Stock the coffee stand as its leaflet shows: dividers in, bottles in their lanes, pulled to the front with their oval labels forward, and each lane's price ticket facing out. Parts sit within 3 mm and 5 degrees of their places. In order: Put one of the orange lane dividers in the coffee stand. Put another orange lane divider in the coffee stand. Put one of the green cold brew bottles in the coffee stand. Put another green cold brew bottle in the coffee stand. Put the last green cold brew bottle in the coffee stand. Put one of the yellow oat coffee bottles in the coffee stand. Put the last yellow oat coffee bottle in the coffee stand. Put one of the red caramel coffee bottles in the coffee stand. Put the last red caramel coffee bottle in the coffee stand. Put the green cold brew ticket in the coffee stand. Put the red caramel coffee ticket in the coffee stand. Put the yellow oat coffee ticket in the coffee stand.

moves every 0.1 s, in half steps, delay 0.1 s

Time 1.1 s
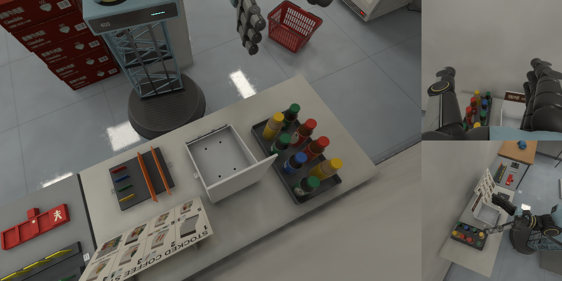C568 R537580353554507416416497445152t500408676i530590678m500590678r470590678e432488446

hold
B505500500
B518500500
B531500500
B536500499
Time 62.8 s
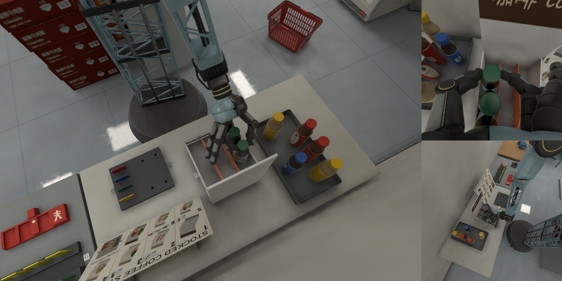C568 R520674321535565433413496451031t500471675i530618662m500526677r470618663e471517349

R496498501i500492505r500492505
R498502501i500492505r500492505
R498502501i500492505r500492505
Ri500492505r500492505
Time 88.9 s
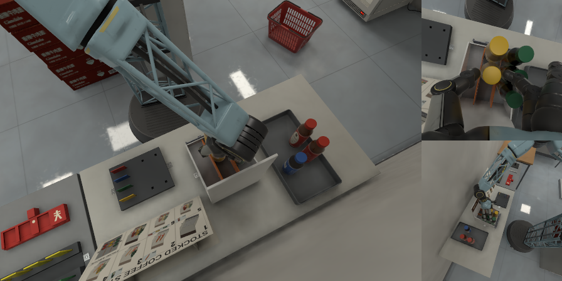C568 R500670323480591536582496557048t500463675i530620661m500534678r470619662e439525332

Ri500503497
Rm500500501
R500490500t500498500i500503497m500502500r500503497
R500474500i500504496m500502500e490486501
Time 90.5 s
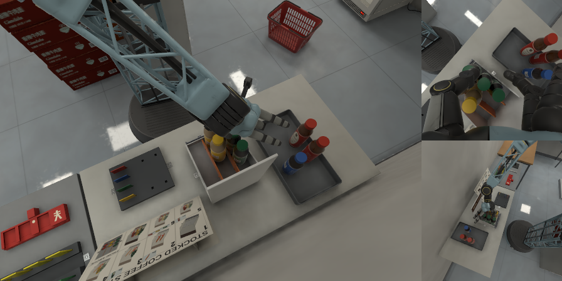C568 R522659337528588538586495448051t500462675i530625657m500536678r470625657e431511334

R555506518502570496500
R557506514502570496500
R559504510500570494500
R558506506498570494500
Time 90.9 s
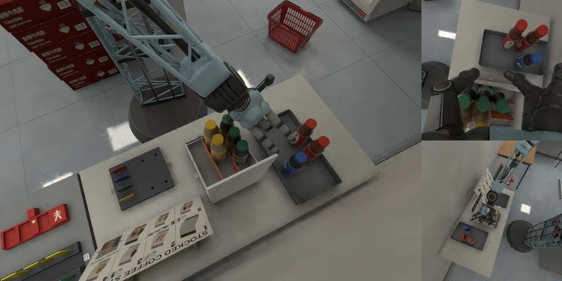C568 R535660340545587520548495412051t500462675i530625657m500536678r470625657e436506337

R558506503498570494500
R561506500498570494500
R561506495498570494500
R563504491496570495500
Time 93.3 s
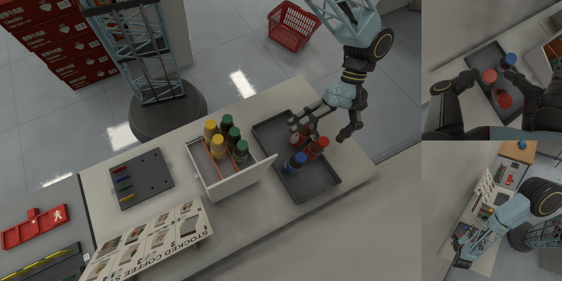C568 R591668325488579440401497516051t500462675i530625657m500536678r470625657e508543379

hold
R500498500
hold
R499498498
R499498498
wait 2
R500510500
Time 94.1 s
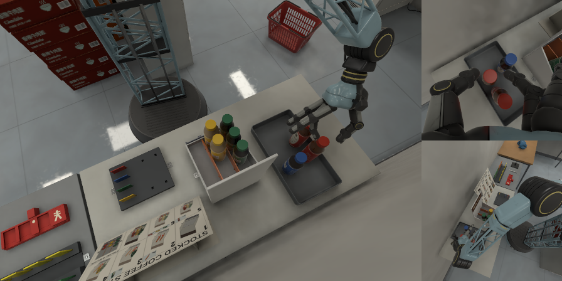C568 R591667325488579440401497516051t500462675i530625657m500536678r470625657e508543379

R500524500498500501500
R500538500
R500544503
R500536500
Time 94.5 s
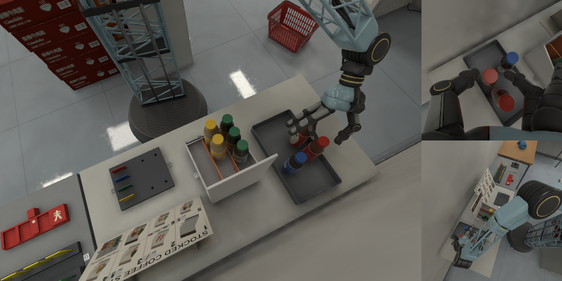C568 R591672325487578439401496516051t500462675i530625657m500536678r470625657e509548379

R497526500
R499512498
hold
hold
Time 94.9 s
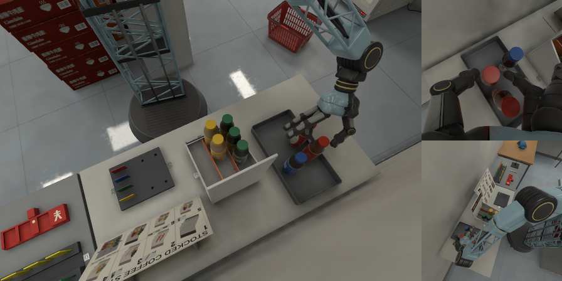C568 R591678325487578439401496516051t500462675i530625657m500536678r470625657e510553380

hold
hold
hold
R497500500
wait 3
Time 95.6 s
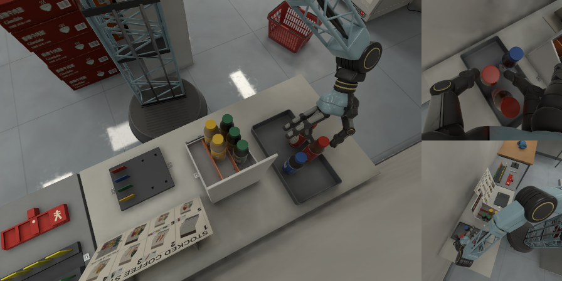C568 R591678325487578439401496516051t500462675i530625657m500536678r470625657e510553380

Rt500503500m500497500
R500500500t500506500m500493500
Rt500509500m500490500
Rt500503500m500498500
Rt500505499i500497502m500492498r500498502
Rt500511497i500493506m500482494r500493506
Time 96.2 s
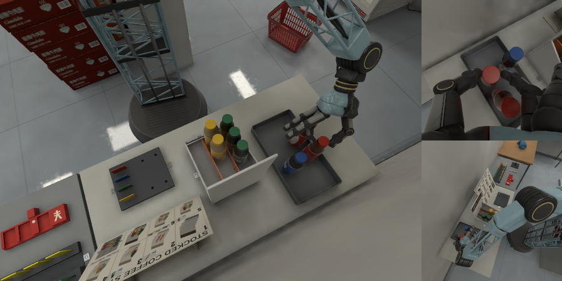C568 R591678325487578439401496516038t500468675i530625657m500529678r470625657e510553380

Rt500519494i500493506m500471489r500493506
Rt500520494i500492506m500473489r500492506
R500492500t500521493i500492506m500472489r500492506
R500480500i500492506r500492506
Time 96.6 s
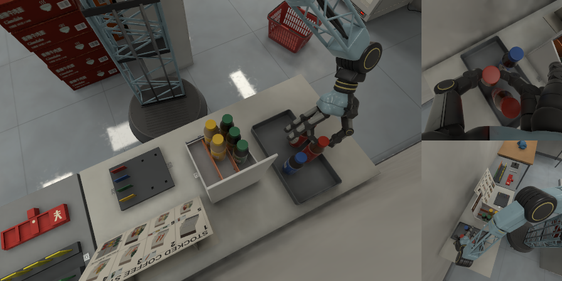C568 R591679325487578439401496516031t500470675i530617663m500525677r470618663e510553380

R500460500i500492505r500492505
R498440501500496500500i500492505m500471488r500492505
R500420503500492500500i500492505r500492505
R500404503500486500500i500492505r500492505
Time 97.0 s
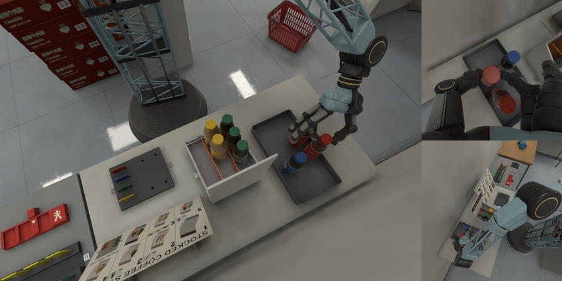C568 R591671325488578439401496514031t500471675i530607670m500525677r470608670e509546379

R496396501502482499500i500492504r500493504
R487394500502480499500
R474400501501476502500i500496502
R460410503501472502500i500497501r500498501e443386486
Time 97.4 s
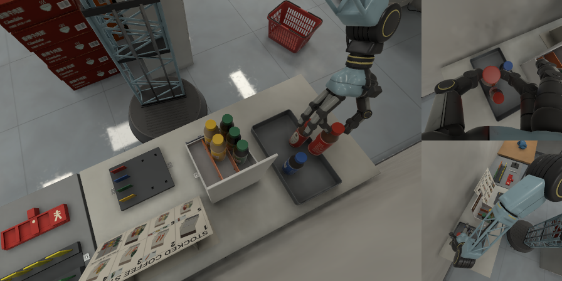C568 R590650325497578438400497501031t500471675i530598675m500525677r470599675e502524375

R440422501500468500500
R419434501500462500500
R402446500501458502500
R392454500501456502500
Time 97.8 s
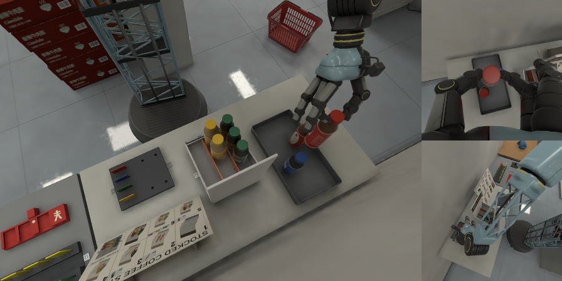C568 R578633325512578439403497476031t500471675i530595676m500525677r470598675e487498372

R389462503501458502500
R389470503503458500500
R393474502503460500500
R405478500501464502500
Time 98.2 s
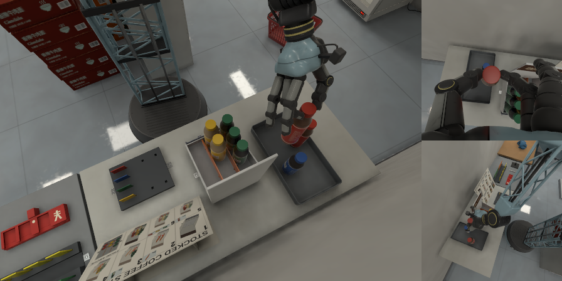C568 R555625326531578446416496446031t500471675i530595676m500525677r470598675e465478369

R416482501501468502500e413462485
R423484500503470500500e411470482
R426482497502472499500
R428482496502474499500
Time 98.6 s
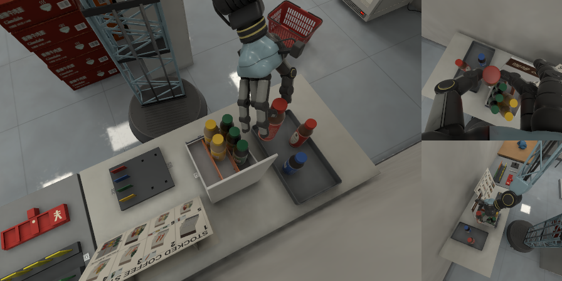C568 R536621327543579456432496427031t500471675i530595676m500525677r470598675e444469365

R432482498502474499500
R435484498500474500500
R435484498500474500500
R434484496502474499500
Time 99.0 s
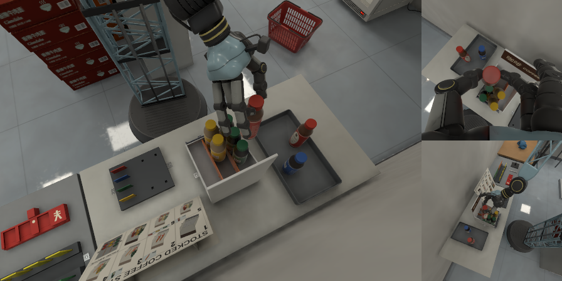C568 R521617327551579465448496415031t500471675i530595676m500525677r470598675e424466361

R434482496502474499500
R434484496502474499500
R435484495502474499500
R435484495502474499500
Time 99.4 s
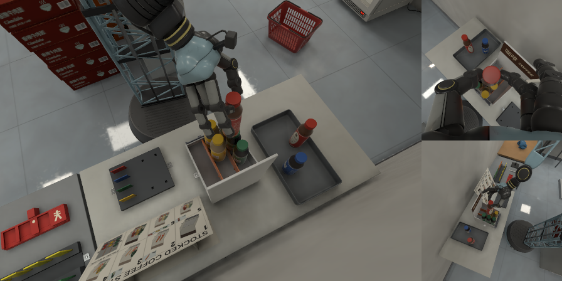C568 R507614328556579476465496406031t500471675i530595676m500525677r470598675e402466360

R434486496502474499500
R431494496502472499500
R427502494502468499500
R431520493502466499500
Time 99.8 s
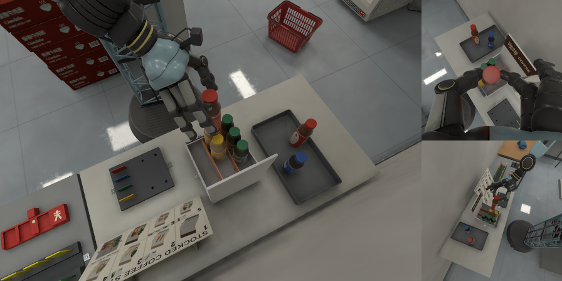C568 R492612328560579488485496401031t500471675i530595676m500525677r470598675e381469360

R441538493502466499500
R458562494502468499500
R474582494502472499500
R483592496500476500500
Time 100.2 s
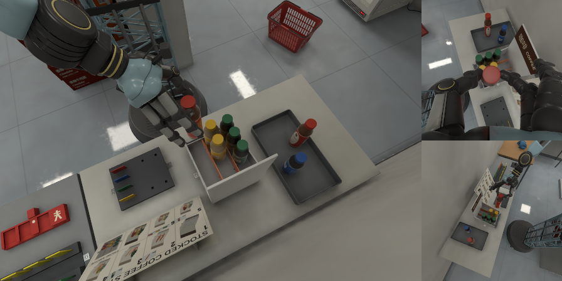C568 R480620328561579504510497401031t500471675i530595676m500525677r470598675e363482355

R490592498500478500500
R494580500501482502500
R496568498501488502500
R499550498498492501500
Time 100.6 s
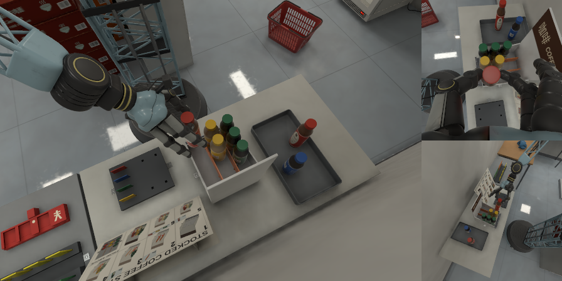C568 R477640328560579515527498404031t500471675i530595676m500525677r470598675e361502344

R498534501498494501500
R499520498498496501500
R500512500
R500504500500498500500
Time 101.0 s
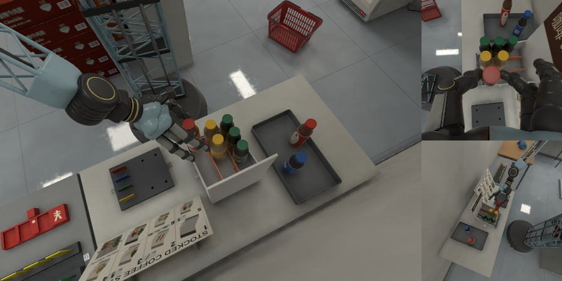C568 R477649328559579518533498405031t500471675i530595676m500525677r470598675e362509340

R498500501
hold
hold
hold
